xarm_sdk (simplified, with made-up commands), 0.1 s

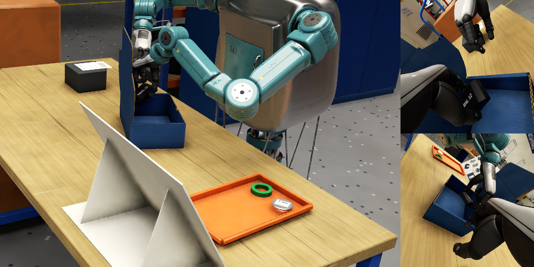R 368 -233 128, 7 11 -99, 57 81 13, 24, tips 15 19 124, 15 74 125, 6 44 74. L 437 -100 114, 0 0 -100, -41 91 0, 25, tips 15 -19 124, 15 -74 125, 6 -44 63. Base. Camera 1335 1448 765, -54 -74 -40, -83 55 9
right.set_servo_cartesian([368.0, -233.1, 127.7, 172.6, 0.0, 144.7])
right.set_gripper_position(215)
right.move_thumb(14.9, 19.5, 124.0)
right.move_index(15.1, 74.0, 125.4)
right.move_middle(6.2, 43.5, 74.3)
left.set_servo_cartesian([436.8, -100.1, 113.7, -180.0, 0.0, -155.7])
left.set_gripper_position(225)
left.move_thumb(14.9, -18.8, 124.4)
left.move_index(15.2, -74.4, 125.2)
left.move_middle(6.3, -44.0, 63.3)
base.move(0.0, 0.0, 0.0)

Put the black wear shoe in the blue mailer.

right.set_servo_cartesian([368.1, -232.5, 127.8, 172.5, 0.0, 144.7])
right.set_gripper_position(214)
right.move_thumb(15.0, 19.3, 124.0)
right.move_index(15.2, 74.0, 125.3)
right.move_middle(6.0, 43.6, 74.0)
left.set_servo_cartesian([435.4, -107.6, 72.7, -179.6, 0.0, -155.7])
left.set_gripper_position(91)
left.move_thumb(16.4, -32.5, 121.4)
left.move_index(16.6, -61.1, 122.6)
left.move_middle(6.2, -44.0, 63.2)
base.move(0.1, 0.0, 0.0)
